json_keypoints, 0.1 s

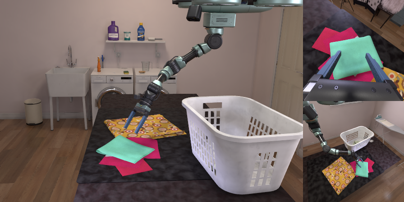R 570 377 1076, 50 37 -79, 60 -80 0, 80. Camera 592 1817 1629, -8 -96 -27, -100 8 2
{"arm": {"points": [510.6, 332.6, 1169.8, 540.5, 416.8, 1075.4, 600.1, 336.5, 1075.6]}}

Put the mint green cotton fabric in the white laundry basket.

{"arm": {"points": [510.6, 332.7, 1150.9, 540.5, 416.9, 1056.4, 600.1, 336.5, 1056.7]}}
